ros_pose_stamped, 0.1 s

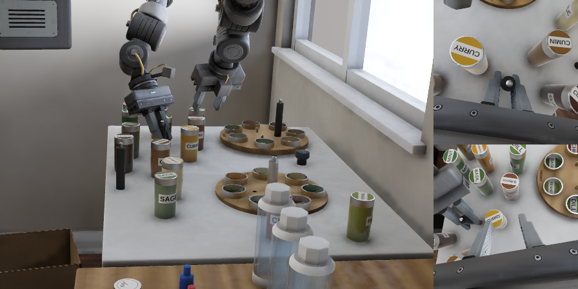R 458 -110 145, -4 56 -83, 100 8 0, 44. L 358 -85 64, 23 -52 -82, -92 -40 0, 17. Camera -64 -1497 514, 35 89 -30, 93 -36 5
right_pose: {position: {x: 0.4577, y: -0.1104, z: 0.1451}, orientation: {x: -0.648, y: -0.702, z: -0.202, w: 0.215}}
right_gripper: {position: 0.0437}
left_pose: {position: {x: 0.3580, y: -0.0854, z: 0.0639}, orientation: {x: 0.798, y: -0.523, z: 0.249, w: 0.164}}
left_gripper: {position: 0.0175}

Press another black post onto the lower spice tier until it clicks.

right_pose: {position: {x: 0.4004, y: -0.1366, z: 0.1417}, orientation: {x: -0.591, y: -0.744, z: -0.196, w: 0.244}}
left_pose: {position: {x: 0.3616, y: -0.0843, z: 0.0828}, orientation: {x: 0.798, y: -0.523, z: 0.249, w: 0.164}}
left_gripper: {position: 0.0000}
